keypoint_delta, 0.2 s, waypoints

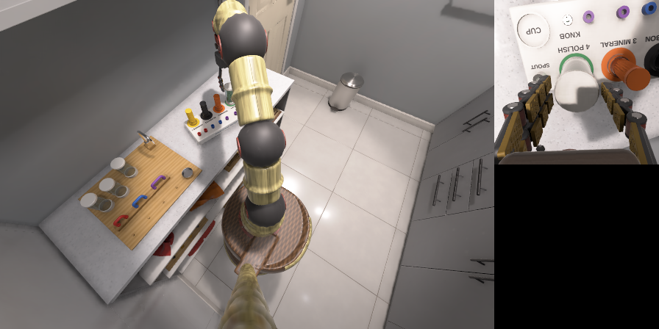R -97 639 801, 0 100 0, -84 0 -55, 67. Base. Camera 795, 0 89 45, 100 0 0

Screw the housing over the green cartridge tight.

R500500500476500524526500474 B500500500
